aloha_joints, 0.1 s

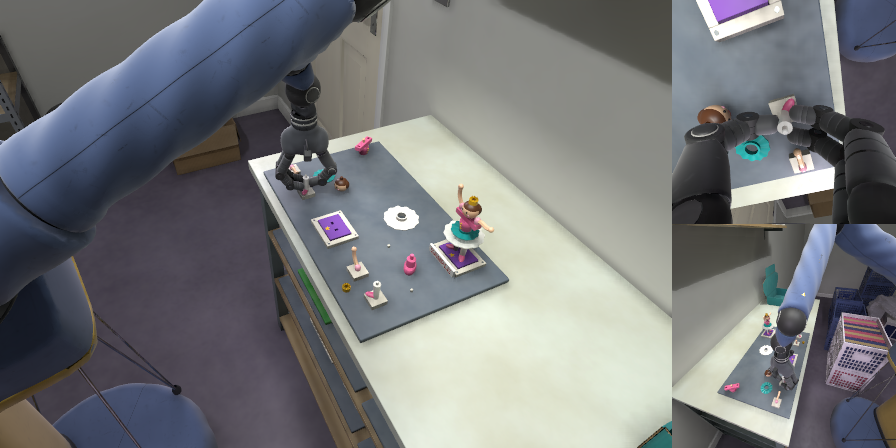R joints 119 8 -129 105 -50 20 34, 712 50 37, -1 0 -100, -86 51 1, 9, tips 0 -16 159, 15 15 160, -15 15 160. Torso joints 601. Camera 252 -729 764, 42 59 -69, 82 -57 1
[2.073, 0.147, -2.245, 1.832, -0.880, 0.341, 0.592, 0.06, 0.000, -0.016, 0.159, 0.015, 0.015, 0.160, -0.015, 0.015, 0.160, 0.601]

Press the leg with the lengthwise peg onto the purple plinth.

[2.073, 0.147, -2.245, 1.832, -0.880, 0.341, 0.592, 0.04, 0.000, -0.017, 0.159, 0.015, 0.014, 0.160, -0.015, 0.010, 0.160, 0.601]
